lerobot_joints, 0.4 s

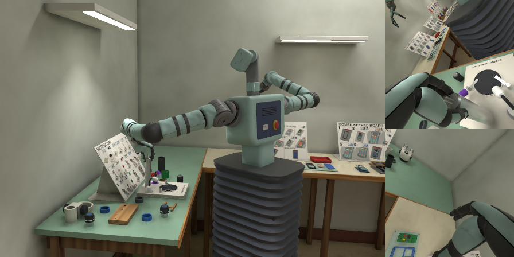R joints -49 82 81 119 128 -93 37, 304 -477 424, 0 0 -100, 100 6 0, 81, tips 13 -10 103, 18 89 104, 3 90 105. L joints 42 68 -38 87 141 -97 -53, 448 315 172, 0 0 -100, 18 98 0, 25, tips 21 -18 105, 19 -58 106, 4 -53 105. Torso joints 278. Base. Camera -828 1377 631, 66 -73 -17, -74 -67 2
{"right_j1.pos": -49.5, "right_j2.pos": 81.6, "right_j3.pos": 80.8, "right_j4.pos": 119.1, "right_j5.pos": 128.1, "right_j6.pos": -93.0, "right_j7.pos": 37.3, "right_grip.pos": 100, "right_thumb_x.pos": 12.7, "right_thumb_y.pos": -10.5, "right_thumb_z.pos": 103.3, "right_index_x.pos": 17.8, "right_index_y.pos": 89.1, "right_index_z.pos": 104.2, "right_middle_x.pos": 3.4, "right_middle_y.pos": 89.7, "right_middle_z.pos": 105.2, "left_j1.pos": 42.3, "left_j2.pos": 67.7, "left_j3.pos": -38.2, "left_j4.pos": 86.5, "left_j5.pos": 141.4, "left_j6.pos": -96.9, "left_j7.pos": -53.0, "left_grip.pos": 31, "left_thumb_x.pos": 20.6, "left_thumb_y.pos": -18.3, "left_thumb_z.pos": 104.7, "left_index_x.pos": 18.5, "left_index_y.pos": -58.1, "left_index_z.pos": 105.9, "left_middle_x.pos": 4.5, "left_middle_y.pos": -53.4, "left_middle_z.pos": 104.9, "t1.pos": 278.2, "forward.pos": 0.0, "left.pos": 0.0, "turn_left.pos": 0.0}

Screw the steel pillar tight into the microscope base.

{"right_j1.pos": -49.5, "right_j2.pos": 81.9, "right_j3.pos": 80.5, "right_j4.pos": 118.9, "right_j5.pos": 127.9, "right_j6.pos": -92.8, "right_j7.pos": 37.3, "right_grip.pos": 100, "right_thumb_x.pos": 12.6, "right_thumb_y.pos": -10.3, "right_thumb_z.pos": 103.3, "right_index_x.pos": 17.8, "right_index_y.pos": 89.0, "right_index_z.pos": 104.3, "right_middle_x.pos": 3.4, "right_middle_y.pos": 89.6, "right_middle_z.pos": 105.3, "left_j1.pos": 41.8, "left_j2.pos": 68.0, "left_j3.pos": -37.9, "left_j4.pos": 87.1, "left_j5.pos": 140.4, "left_j6.pos": -95.5, "left_j7.pos": -52.4, "left_grip.pos": 45, "left_thumb_x.pos": 17.9, "left_thumb_y.pos": -12.2, "left_thumb_z.pos": 104.7, "left_index_x.pos": 18.3, "left_index_y.pos": -64.5, "left_index_z.pos": 105.9, "left_middle_x.pos": 5.4, "left_middle_y.pos": -62.7, "left_middle_z.pos": 105.1, "t1.pos": 278.2, "forward.pos": 0.0, "left.pos": -0.1, "turn_left.pos": 0.0}
